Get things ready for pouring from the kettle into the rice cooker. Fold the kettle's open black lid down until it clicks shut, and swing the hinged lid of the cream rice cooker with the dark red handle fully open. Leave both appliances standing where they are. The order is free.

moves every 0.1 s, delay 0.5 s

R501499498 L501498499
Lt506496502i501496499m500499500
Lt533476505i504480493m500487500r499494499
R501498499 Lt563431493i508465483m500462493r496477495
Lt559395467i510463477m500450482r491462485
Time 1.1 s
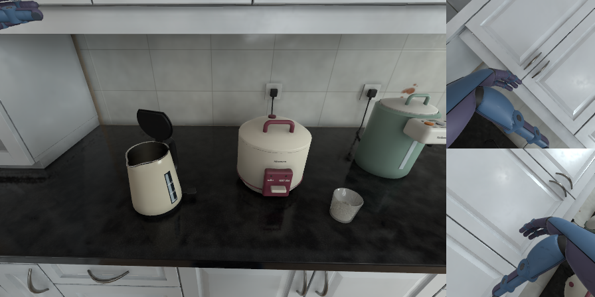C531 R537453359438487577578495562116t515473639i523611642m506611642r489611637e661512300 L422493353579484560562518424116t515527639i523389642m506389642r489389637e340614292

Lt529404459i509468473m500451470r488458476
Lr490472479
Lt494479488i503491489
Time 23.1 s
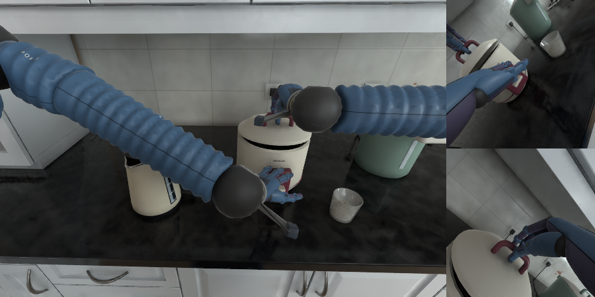C531 R539558397501579562502438578007t514530645i524552643m506553643r490557638e657529310 L527603346511597519449523417053t577399599i536335606m506326615r475336610e398508344

R500479515t502509500 L479485533512506491500e452532483
R501484509m500495497 L497487536510505492500e478525494
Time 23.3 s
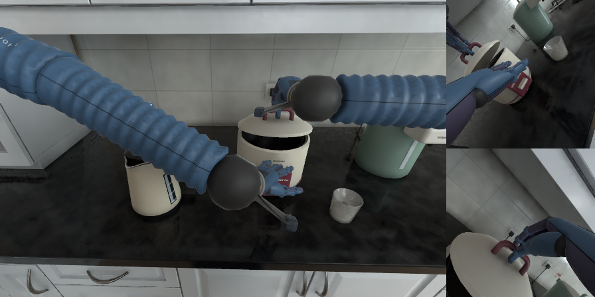C531 R539554400501579562502438579008t514530645i523553643m506553643r490557638e656526311 L524597346513597521449525418051t577399599i536335606m506330621r475336610e395503341

R501490503 L512490536508504494500e496521506
L518493533507503496500e509519513
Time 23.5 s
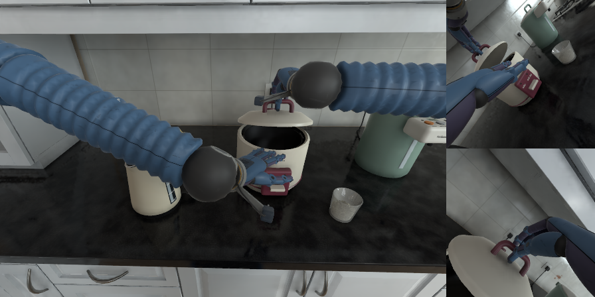C531 R539549403501579562502438579008t514529644i524553643m506553643r489557638e655524311 L517590350520594528447534422054t577399599i536335606m506325615r475333607e383504335

R499496497t501508499 L517494528505502496500e511517513
R500496497 L511496517503501497500e507511509
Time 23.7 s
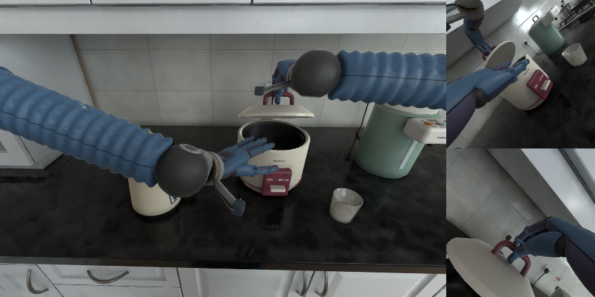C531 R540545407501579561502439579008t514529644i523552643m506553643r489557638e655522311 L512587356528589535446545429055t577399599i536335606m506323612r475333607e369510330

Ri498493497m500496497 L504497506
R499496497t501509500
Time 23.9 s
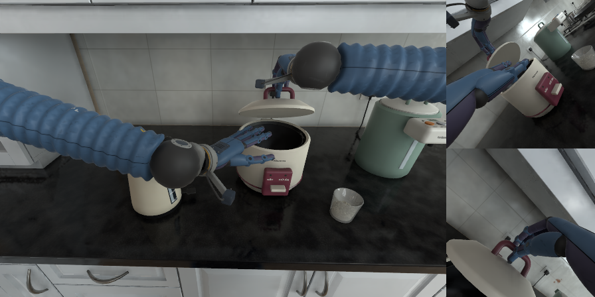C531 R540543409501579561502439579008t515529645i523552643m506553643r489557638e655521311 L512584364534585540446552434055t577399599i536335606m506323612r475333607e364515327

hold
hold
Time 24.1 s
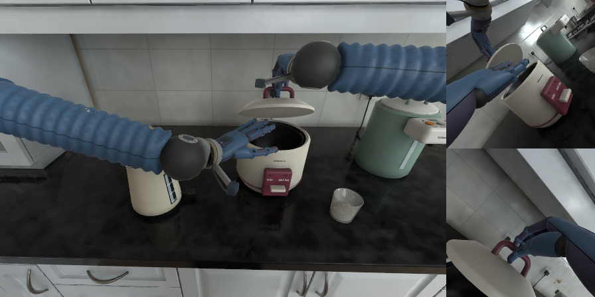C531 R540543409501579562502438579008t515529645i523552643m506553643r489557638e654521311 L516583372536583543446556437055t577399599i536335606m506323612r475333607e365518330

R499496497
R499497498500500500500
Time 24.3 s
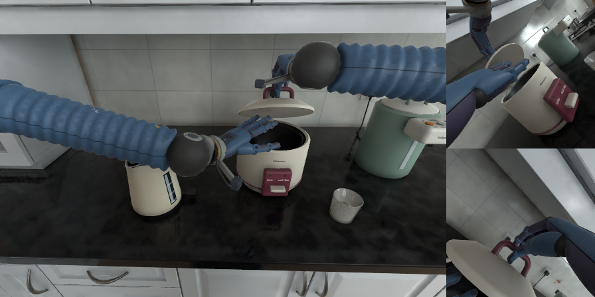C531 R540543409501579562502438579009t515529644i523552643m506552643r489557638e654521311 L518583375538582544447558438055t577399599i536335606m506323612r475333607e366520331

hold
hold
hold
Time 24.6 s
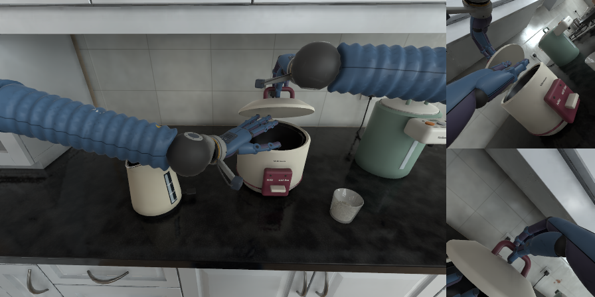C531 R540543409501579562502438579009t515529644i523553643m506553643r489557638e654521311 L518583375538581544447558438055t577399599i536335606m506323612r475333607e366520332

hold
R499498498t501504500i500496498m500498498r500498499 L500498500
Rt500499500i500499500m500501500r500499500 L500497500
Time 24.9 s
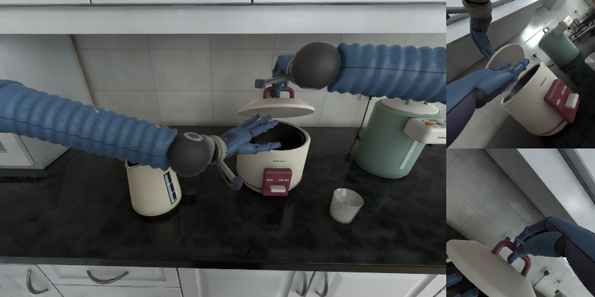C531 R540543409501579562502438579009t515529644i523553643m506553643r489557638e654521312 L518583375538581544447558438055t577399599i536335606m506323612r475333607e366520332

Ri500501500r500501500 L499496500501500500500
L499496501
Rt500499500i499501499m500500499r500501499
R500497498t500498500i500501499m500501499r500501500 L500497501
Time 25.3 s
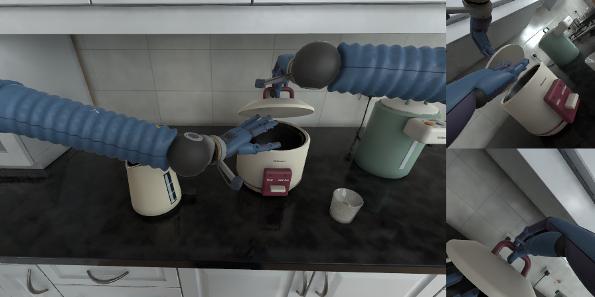C531 R540543410501579561502439579009t515529644i523553643m506553643r489557638e654521312 L518583375538581544447558438055t577399599i536335606m506323612r475333607e366520332

R499492489500501499500t500494500i500505499m500505499r500505500
R499485477t500491500i500509499m500509499r500505500
